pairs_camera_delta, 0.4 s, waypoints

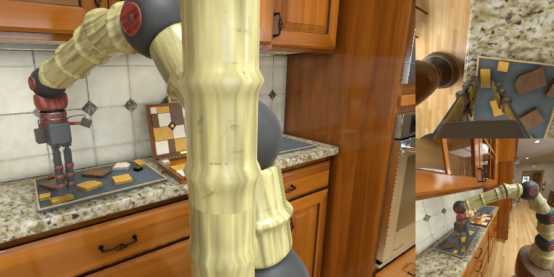R -401 128 761, 1 97 24, -68 -17 72, 36. Base. Camera 351, -2 -97 -23

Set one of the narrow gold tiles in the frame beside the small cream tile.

position x=+1 y=-1 z=+0 rotation rx=-0.1 ry=+0.0 rz=+0.1 | base forward=+1 left=+5 turn_left=-0.1
